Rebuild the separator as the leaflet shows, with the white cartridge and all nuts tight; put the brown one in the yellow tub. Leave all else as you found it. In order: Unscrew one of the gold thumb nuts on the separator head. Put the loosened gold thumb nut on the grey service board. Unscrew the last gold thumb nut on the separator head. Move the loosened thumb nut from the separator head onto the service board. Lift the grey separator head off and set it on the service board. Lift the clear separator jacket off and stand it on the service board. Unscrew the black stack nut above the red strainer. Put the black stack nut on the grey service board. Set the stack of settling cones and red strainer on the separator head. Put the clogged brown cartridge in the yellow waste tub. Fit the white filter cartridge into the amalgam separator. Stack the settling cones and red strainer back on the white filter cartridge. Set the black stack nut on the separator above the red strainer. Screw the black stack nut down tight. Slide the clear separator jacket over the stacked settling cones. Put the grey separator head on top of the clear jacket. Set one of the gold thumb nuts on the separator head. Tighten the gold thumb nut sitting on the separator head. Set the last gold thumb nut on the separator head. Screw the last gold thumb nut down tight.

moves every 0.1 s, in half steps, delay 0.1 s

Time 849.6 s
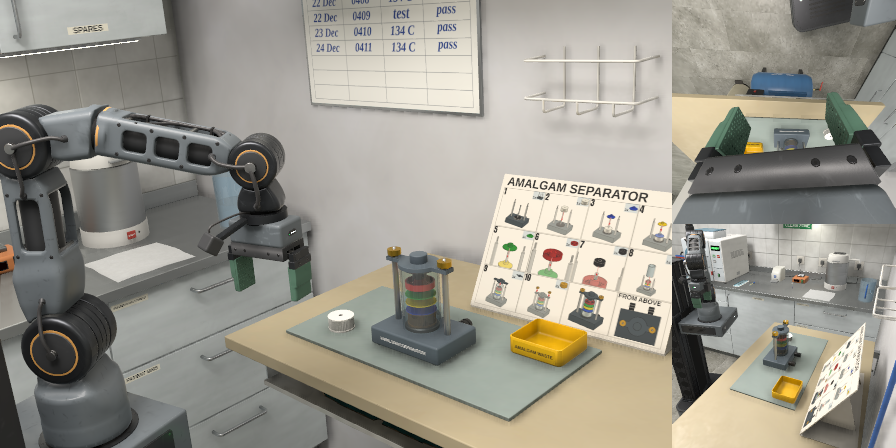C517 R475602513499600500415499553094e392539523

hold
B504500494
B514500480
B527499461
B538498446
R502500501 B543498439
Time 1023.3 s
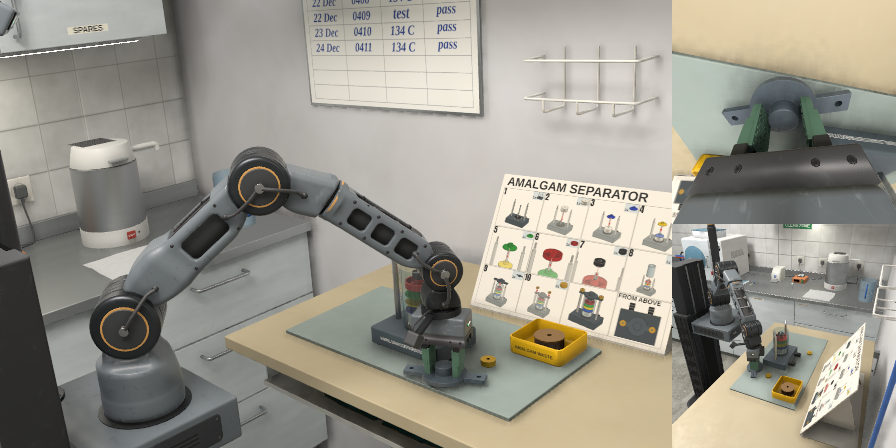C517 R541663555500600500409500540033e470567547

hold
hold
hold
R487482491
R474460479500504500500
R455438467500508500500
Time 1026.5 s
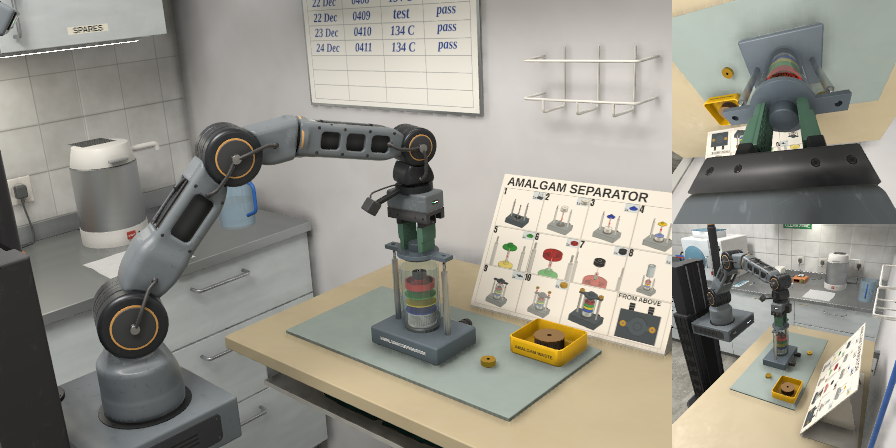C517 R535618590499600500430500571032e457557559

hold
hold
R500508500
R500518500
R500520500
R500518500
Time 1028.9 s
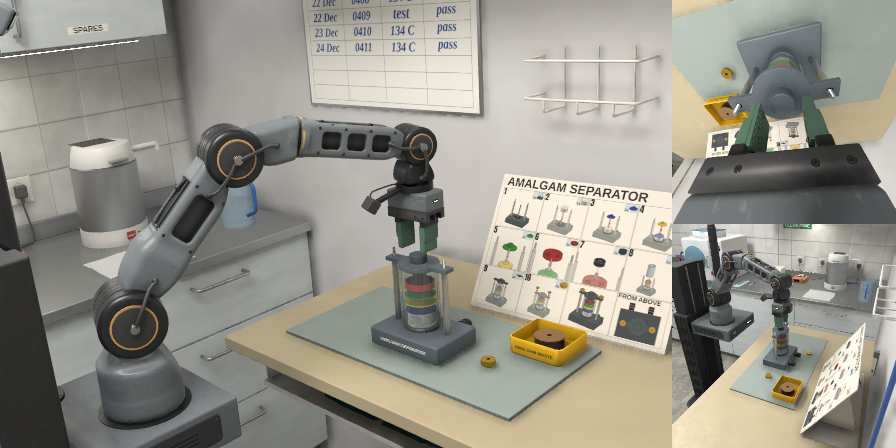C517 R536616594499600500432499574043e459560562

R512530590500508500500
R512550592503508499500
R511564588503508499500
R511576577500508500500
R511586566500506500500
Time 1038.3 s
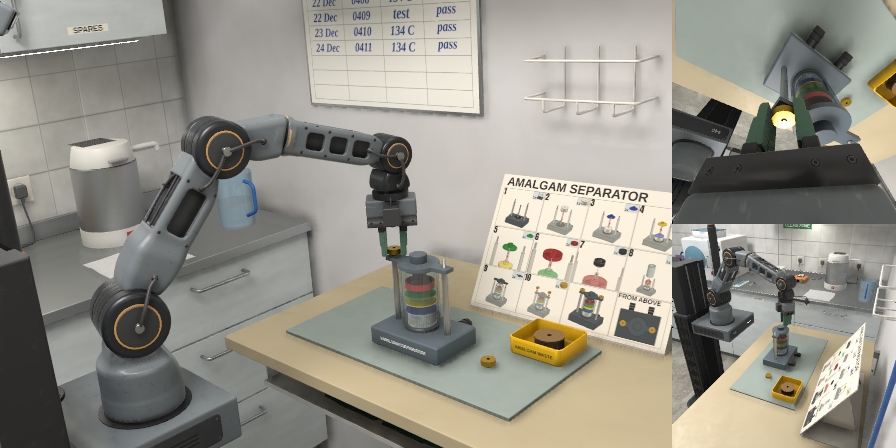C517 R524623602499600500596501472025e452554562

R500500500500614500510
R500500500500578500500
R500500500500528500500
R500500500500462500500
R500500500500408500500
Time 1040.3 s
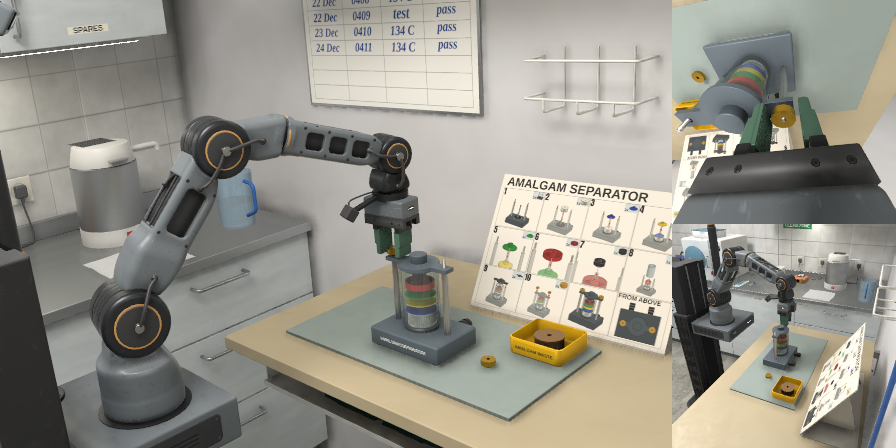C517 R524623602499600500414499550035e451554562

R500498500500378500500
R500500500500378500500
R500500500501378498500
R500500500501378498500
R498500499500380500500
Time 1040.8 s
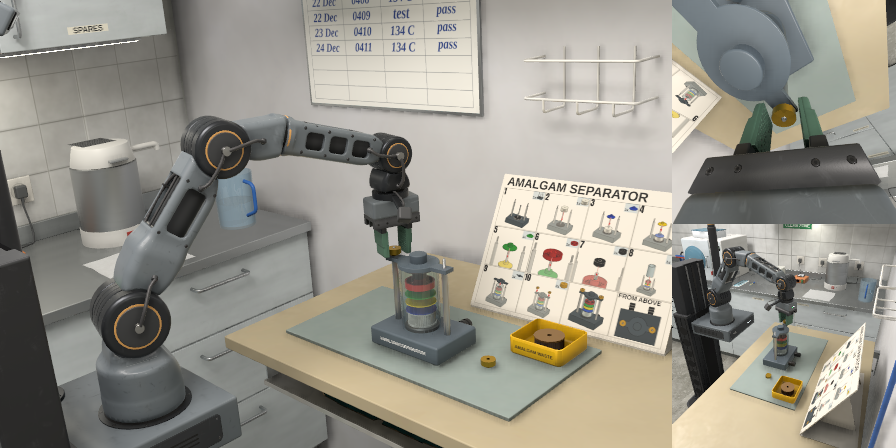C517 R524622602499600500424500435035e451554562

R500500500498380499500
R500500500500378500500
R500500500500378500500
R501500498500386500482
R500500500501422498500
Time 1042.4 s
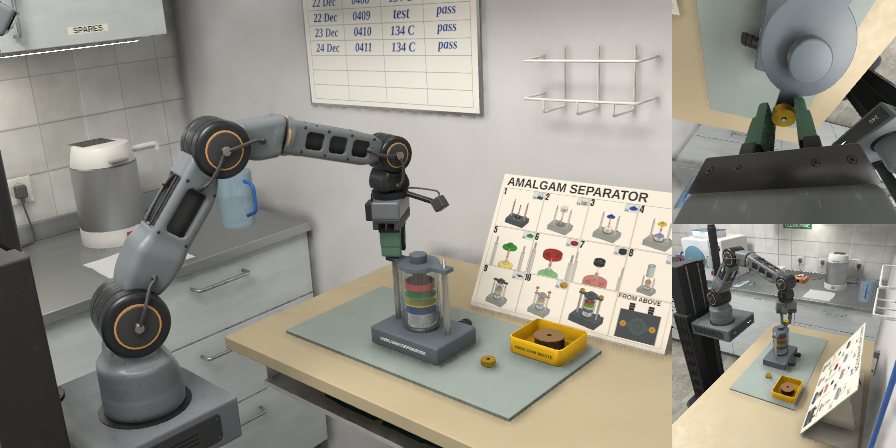C517 R524622602499600500452499412027e451554562

R500500500500622500500
R500500500500620500500
R500500500500620500500
R498500499500622500500
R498500499500622500500
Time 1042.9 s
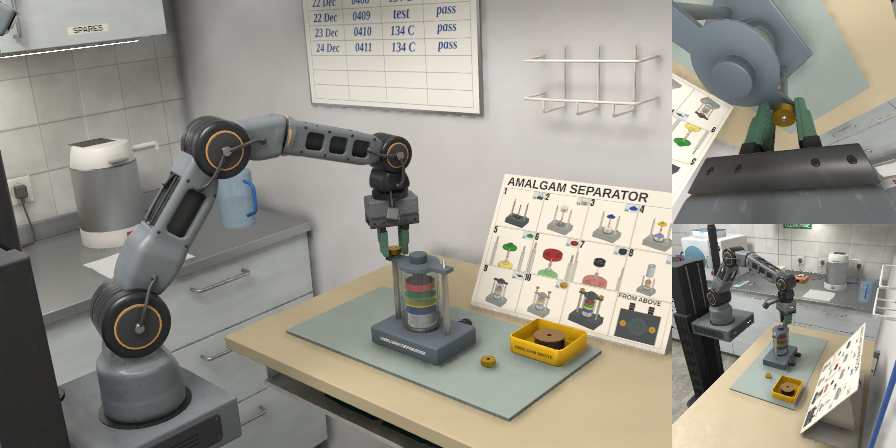C517 R524623602499600500400499506027e451554562

R498500499500622500500
R498500499500620500500
R498500499500620500500
R498500499500622500500
R498500499500622500500
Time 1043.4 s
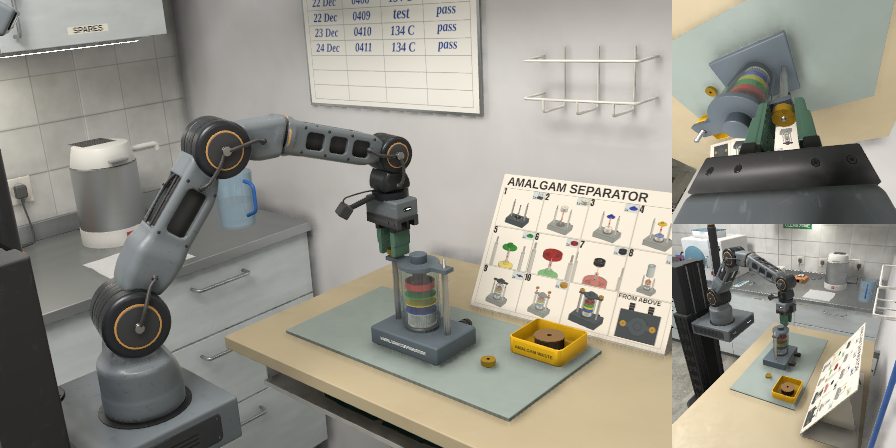C517 R525623602499600500472500596027e451554562

R498500499500622500500
R498500499500622500500
R498500499500620500500
R498500499500620500500
R497500501500622500500
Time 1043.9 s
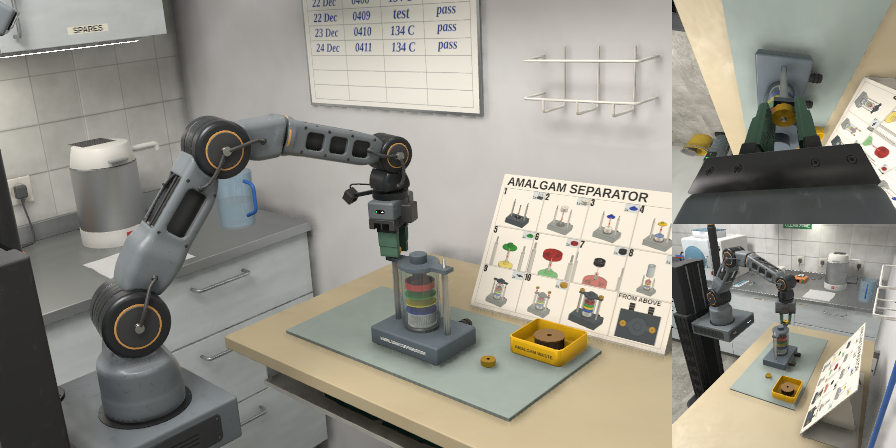C517 R525623602499600500567501575027e451554562

R497500501500622500500
R497500501500622500500
R497500501500620500500
R499500502500620500500
R499500502500620500500
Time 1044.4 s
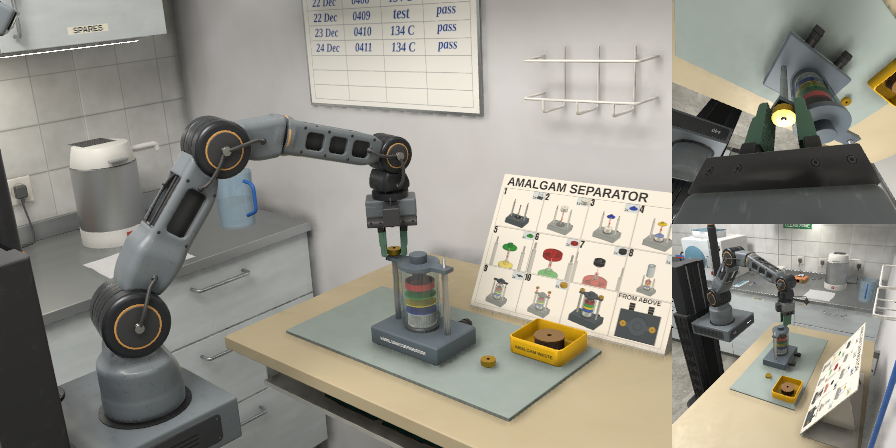C517 R524623601499600500596501473027e451554562

R500500500500614500510
R500500500500578500508
hold
R500500500500464500500
R500500500500408500500
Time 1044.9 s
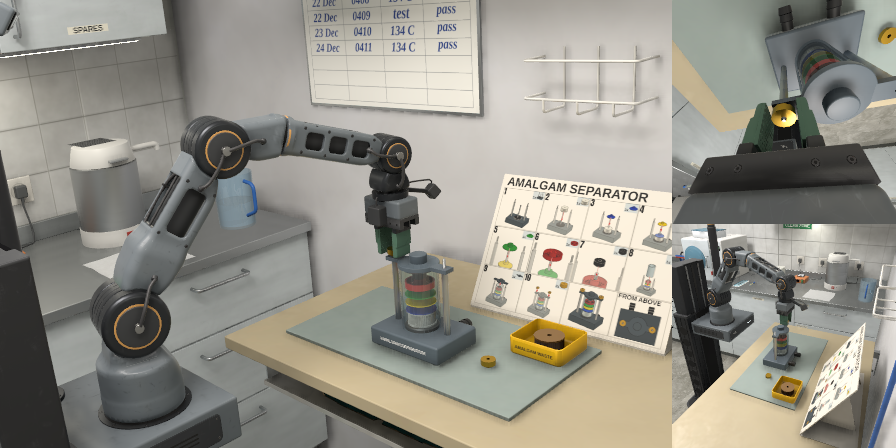C517 R524623602499600500580500441035e451554562

R500500500500382500500
R500500500500378500500
R500500500500378500500
R500500500500378500500
R500500500500378500500
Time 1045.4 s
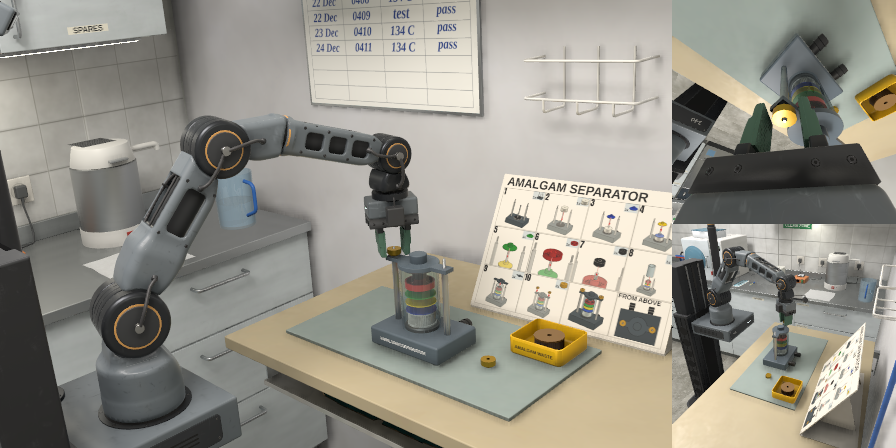C517 R524623602499600500593501537035e451554562

R500500500500380500500
R500498500500378500500
R500498500500378500500
R500500500500380500500
R500500500500380500500
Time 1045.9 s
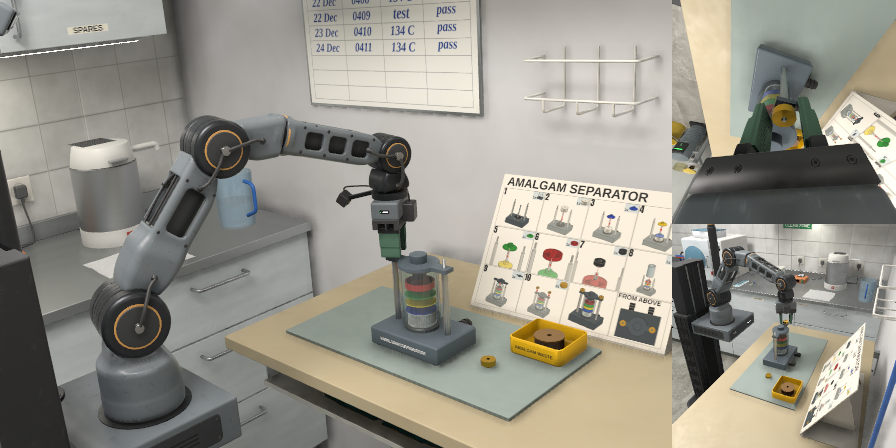C517 R524623602499600500507500600035e451554562

R500500500500380500500
R500500500500378500500
R500500500500378500500
R500500500498378499500
R500500500498380499500
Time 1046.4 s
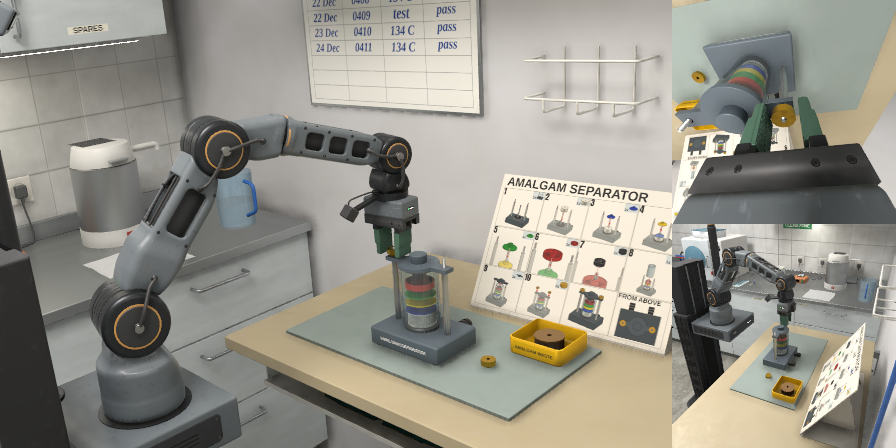C517 R524623602499600500408499540035e451554562

R500500500500380500500
R500500500500378500500
R500500500500378500500
R500500500500380500500
R500500500500380500500
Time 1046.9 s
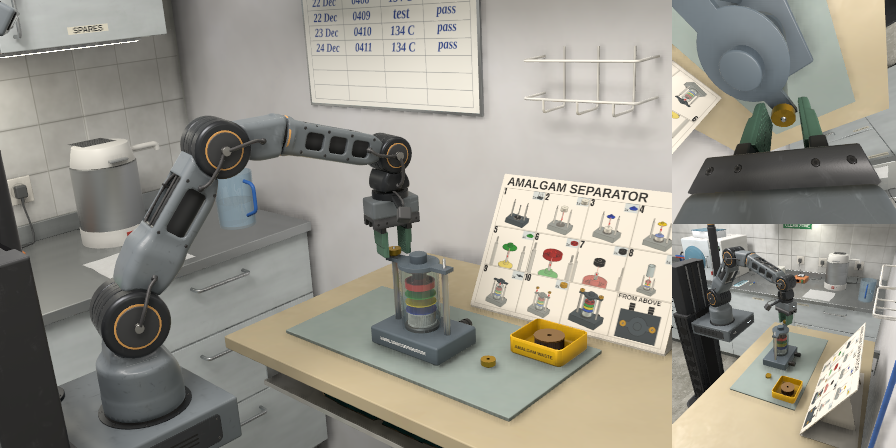C517 R524623602499600500424499435035e451554562

R500500500500378500500
R500500500500378500500
R500500500500380500500
R500500500500386500482
R500500500500422500500
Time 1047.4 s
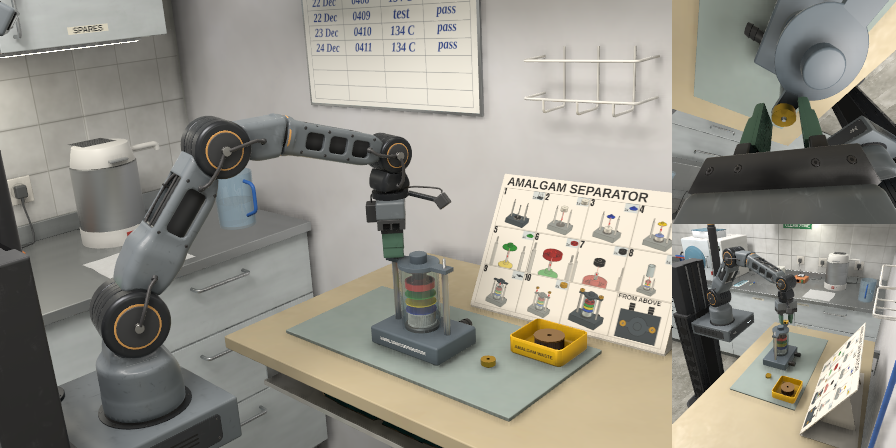C517 R524623602499600499512500401035e452554562

R500500500500462500500
hold
hold
hold
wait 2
R500500500500550500500
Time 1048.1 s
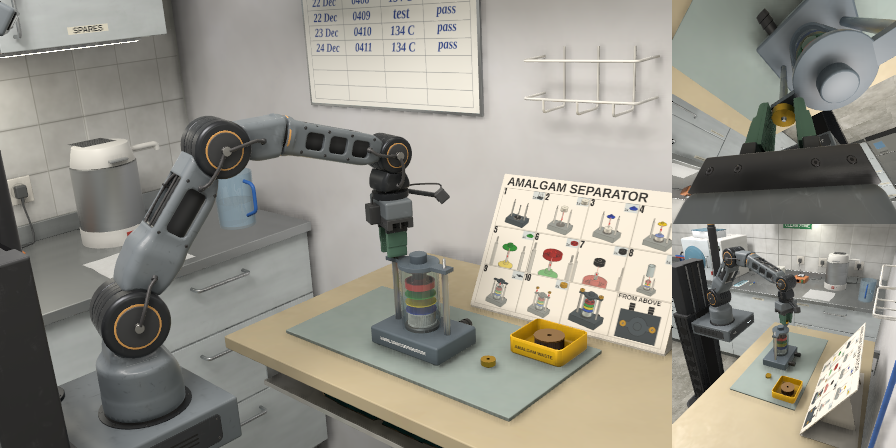C517 R524623602499600499529500404026e452554562

R500500500500600500500
R500500500500620500500
R500500500500620500500
R500500500501620498500
R500500500501622498500
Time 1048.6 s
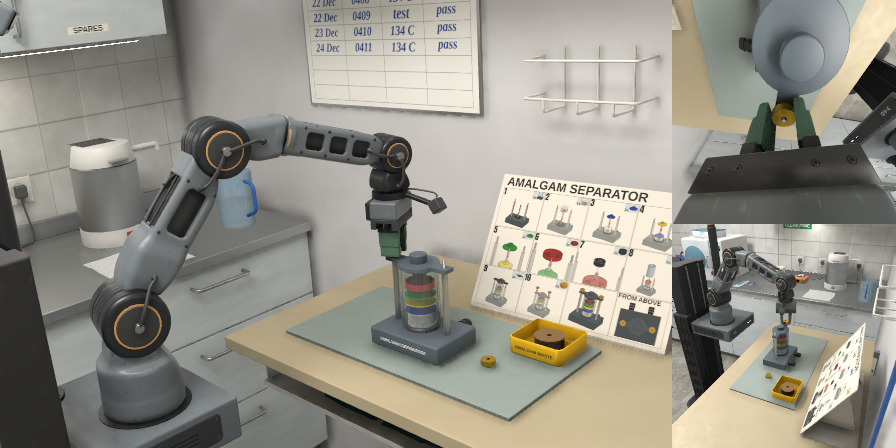C517 R524623602499600500442499418026e451554562

R500500500500622500500
R500500500502620501500
R498500499502622501500
R498500499502622501500
R498500499499622502500
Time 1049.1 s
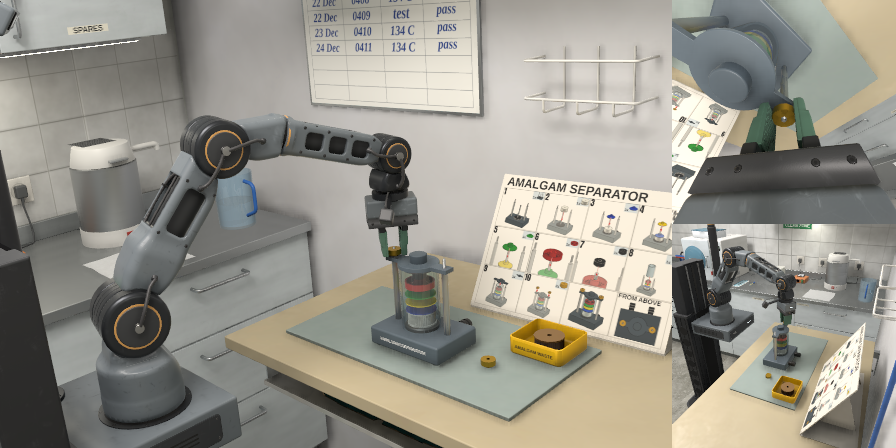C517 R524623602500600500401500517025e451554562

R498500499499622502500
R498500499502622501500
R498500499502622501500
R498500499502622501500
R498500499502620501500
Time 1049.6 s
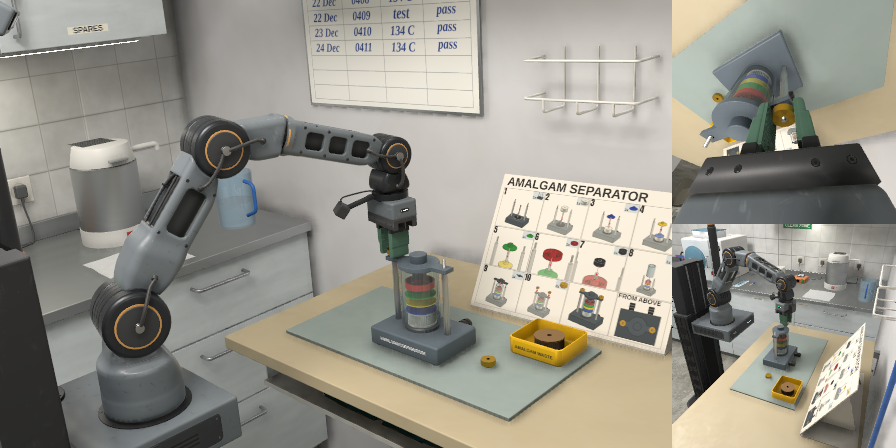C517 R525623602500600500473500596025e451554562

R498500499502620501500
R498500499502622501500
R498500499502622501500
R498500499502622501500
R497500501502622501500
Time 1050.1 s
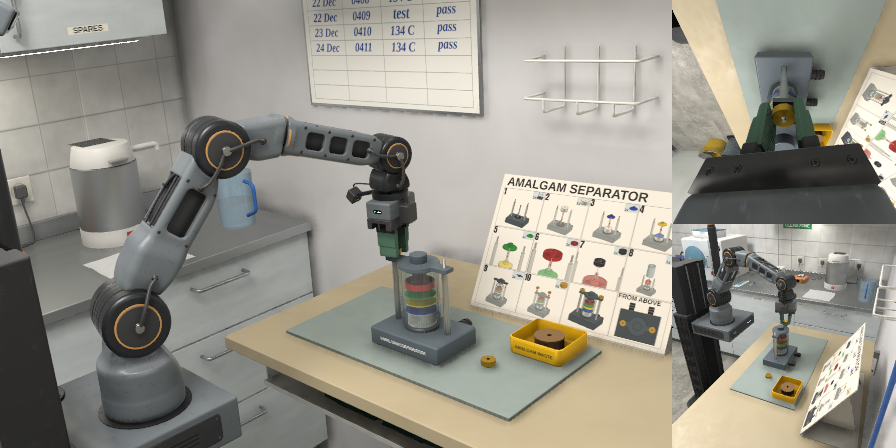C517 R524623602499600499574501567025e451554562

R497500501502622501500
R497500501500622500500
R500500500500620500500
R500500500500622500500
R500500500500614500510
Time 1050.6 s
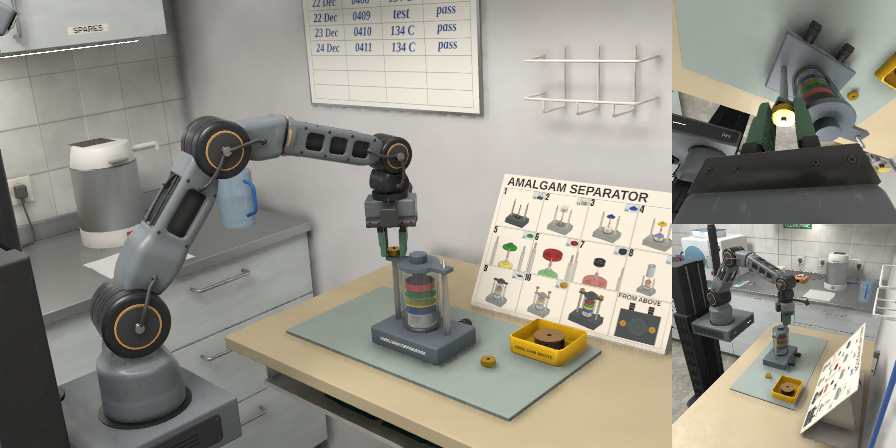C517 R524623602499600500593501462025e452554562

R500500500500578500500
R500500500500530500500
R500500500500464500500
R500500500500410500500
R500500500500386500500
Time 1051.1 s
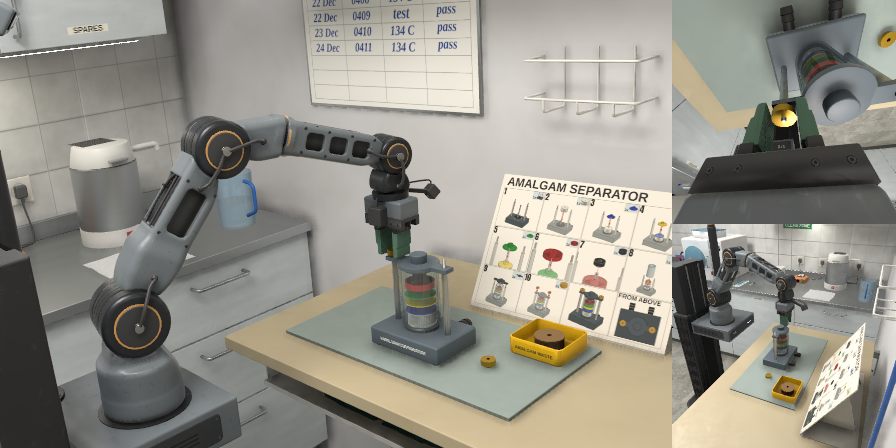C517 R524623602499600500580501440035e452554562

R500500500500382500500
R500500500500382500500
R500500500500382500500
R500500500500382500500
R500500500500382500500
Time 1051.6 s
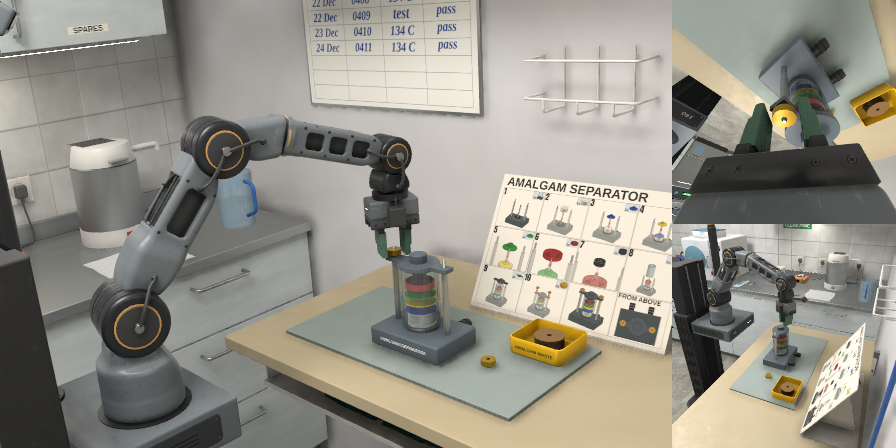C517 R524623602499600500590501543035e451554562

R500500500500382500500
R500500500500382500500
R500500500500382500500
R500500500500382500500
R500500500500382500500
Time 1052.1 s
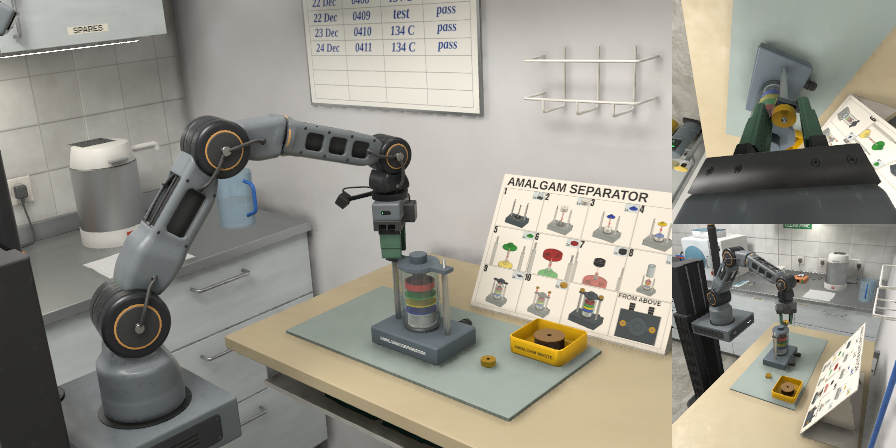C517 R524623602499600500493500600035e451554562

R500500500500382500500
R500498500500382500500
R500498500500388500482
R500500500500424500500
R500500500500474500500
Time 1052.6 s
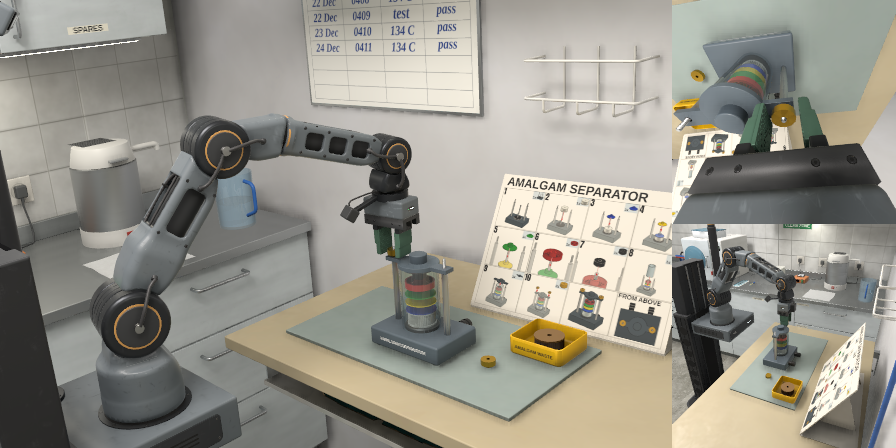C517 R524623602499600500415499553035e451554562

R500500500500538500500
R500500500500590500500
R500500500500616500500
R500500500500620500500
R500500500500622500500
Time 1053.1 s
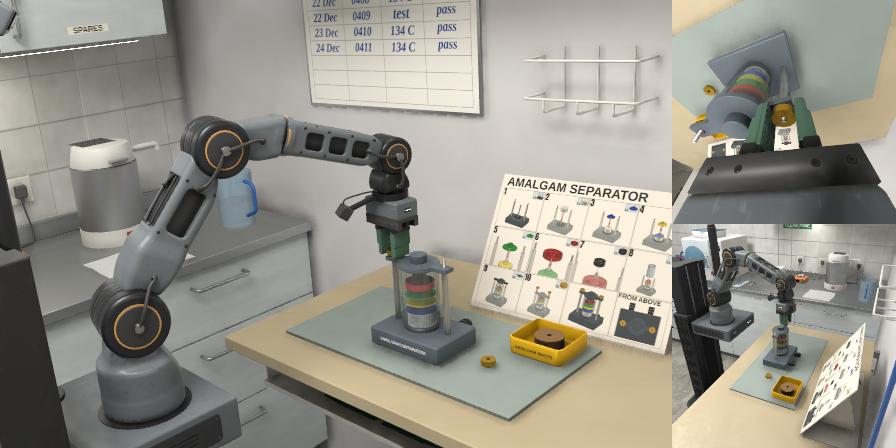C517 R524623602499600500460500591027e451554562

R500500500500622500500
R500500500500622500500
R500500500500620500500
R500500500502620501500
R500500500502622501500
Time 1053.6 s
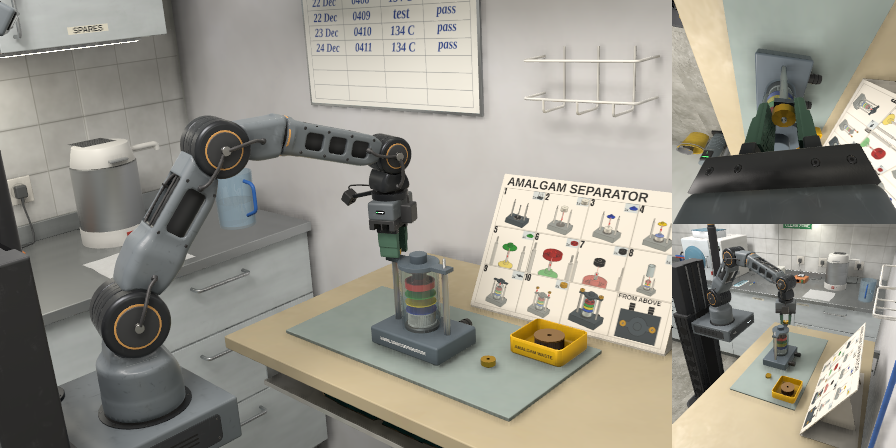C517 R524623602500600500564501576025e451554562

R498500499500622500500
R498500499500624500500
R498500499500624500500
R498500499502616501500
R498500499500572500500
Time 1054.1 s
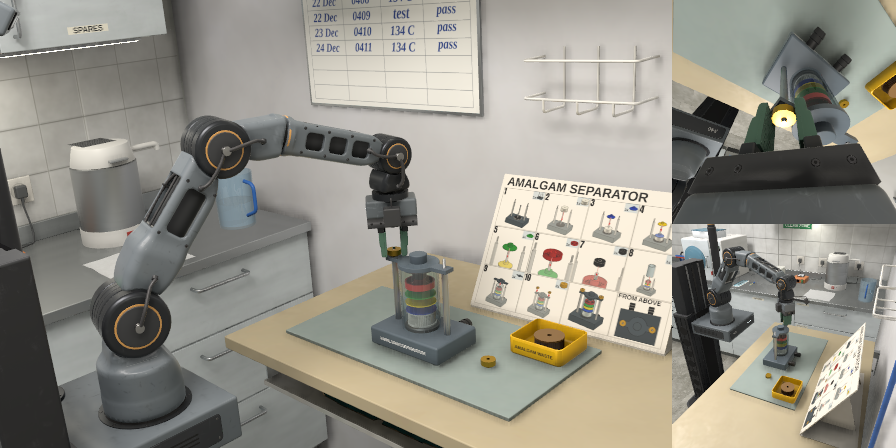C517 R524623602499600500597501476026e451554562

R498500499500528500500
hold
hold
R500500500500522500500
R500500500500540500500
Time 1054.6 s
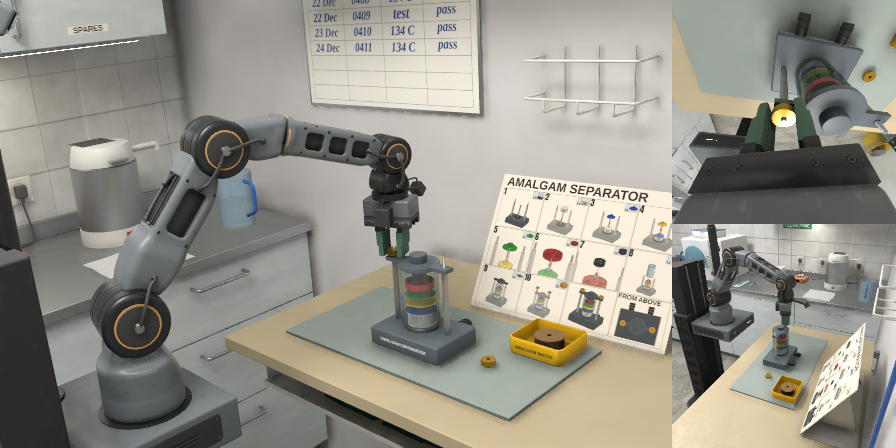C517 R524623601499600500589500455026e451554562

R500500500500532500500
R500500500500514500500
hold
hold
R500500500500522500500
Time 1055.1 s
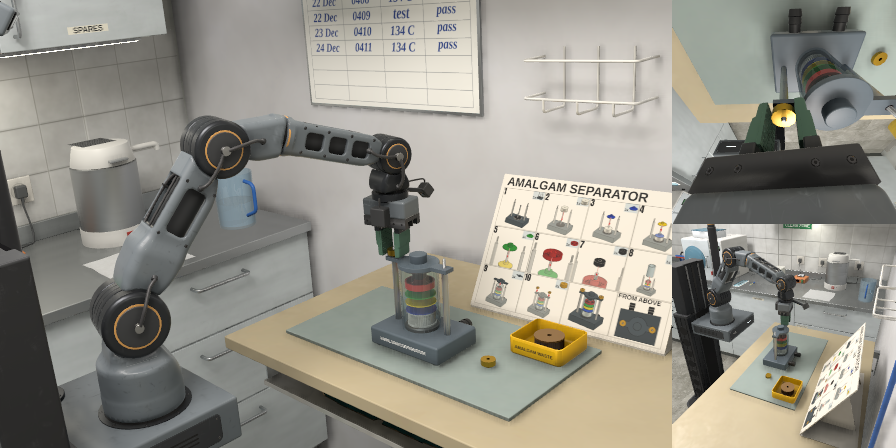C517 R524623602499600500580500440027e451554562

R500500500500540500500
R500500500500532500500
hold
hold
hold
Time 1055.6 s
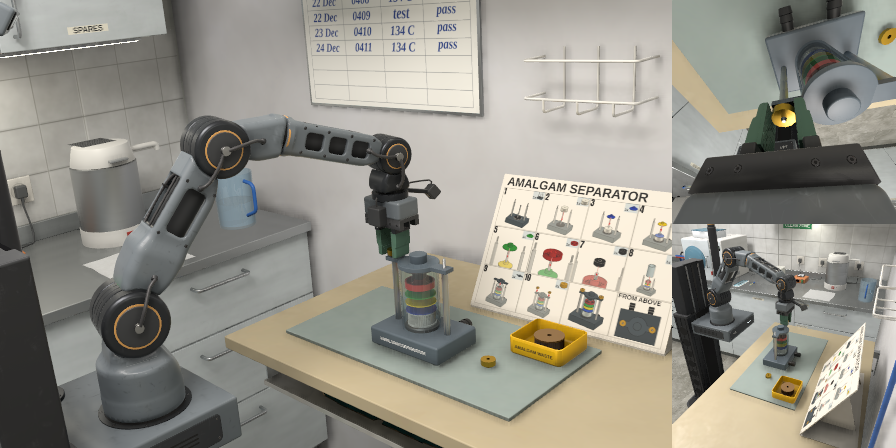C517 R524623602499600500566500425026e451554562

R500500500500500500511
hold
hold
hold
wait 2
R500486500500496500500
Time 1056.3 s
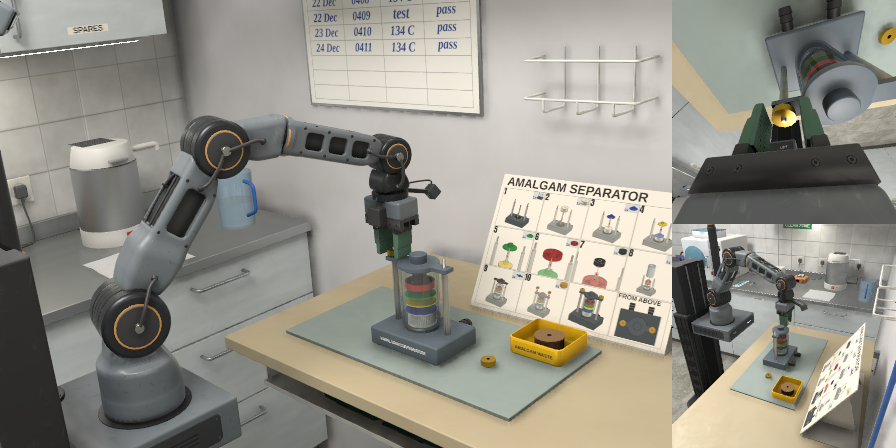C517 R524623602499600500567500425037e451554562

R500462500500490500500
R501448487500466500503
R501452464500426500500
R506470436500400500500
R510492412500394500500
